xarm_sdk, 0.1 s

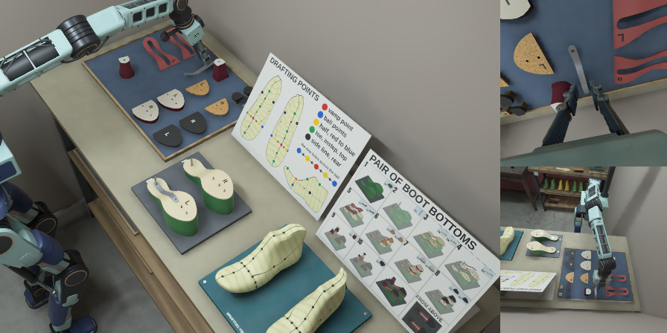R 815 48 66, 33 0 -95, 1 100 0, 28. Base. Camera 8 -1260 1323, 39 50 -77, 79 -61 1
arm.set_servo_cartesian([814.7, 48.3, 66.1, -179.9, 19.0, 179.6])
arm.set_gripper_position(174)
base.move(0.0, 0.0, 0.0)

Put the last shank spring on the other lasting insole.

arm.set_servo_cartesian([813.3, 48.1, 61.1, -180.2, 18.6, 179.5])
